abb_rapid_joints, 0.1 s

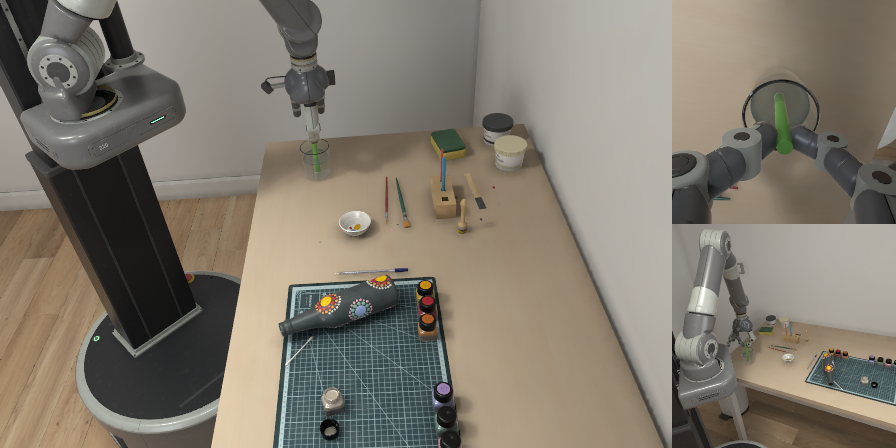R joints -50 34 15 119 -19 33 -81, 264 420 130, -5 3 -100, -80 60 5, 7, tips 0 -16 176, 30 99 175, 0 14 178, -30 99 175. Torso joints 793. Camera 1246 -362 893, -59 49 -65, 70 71 -9
MoveAbsJ [-49.5,33.7,14.7,118.7,-18.8,33.4,-80.8], vmax, fine, tool0;
g_MoveTo 6.8;
Set_thumb [0.0,-16.4,175.7];
Set_index [30.3,98.8,175.0];
Set_middle [0.0,13.7,178.1];
Set_ring [-30.3,98.8,175.0];
Set_torso [793.0];

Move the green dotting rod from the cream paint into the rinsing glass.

MoveAbsJ [-49.8,34.6,14.4,118.9,-18.9,31.9,-80.1], vmax, fine, tool0;
g_MoveTo 0.0;
Set_thumb [0.0,-8.8,172.9];
Set_index [30.3,98.4,175.2];
Set_middle [0.0,2.0,173.8];
Set_ring [-30.3,98.4,175.2];
